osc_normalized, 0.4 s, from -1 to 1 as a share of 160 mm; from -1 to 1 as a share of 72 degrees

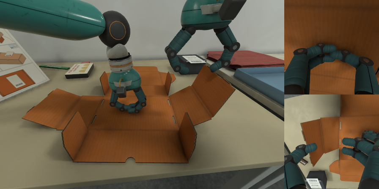R 444 -125 151, -2 -7 -100, 0 100 -7, 52, tips 0 -40 133, 12 29 131, -12 29 131. L 471 36 -2, -5 -12 -99, 1 99 -12, 0, tips 0 5 124, 12 1 127, -12 0 126. Base. Head 0 35. Camera 194 0 258, 82 0 -57, 0 -100 0

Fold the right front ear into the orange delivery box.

[-0.564, 0.125, -0.175, 0.155, 0.093, 0.007, 0.31, 0.000, 0.032, -0.017, 0.000, 0.000, 0.000, 0.000, 0.000, 0.000, 0.000, 0.000, 0.000, 0.000, 0.000, 0.000, 1.00, 0.000, 0.000, 0.000, 0.000, 0.000, 0.000, 0.000, 0.000, 0.000, 0.000, 0.000, 0.000, 0.000, 0.000]
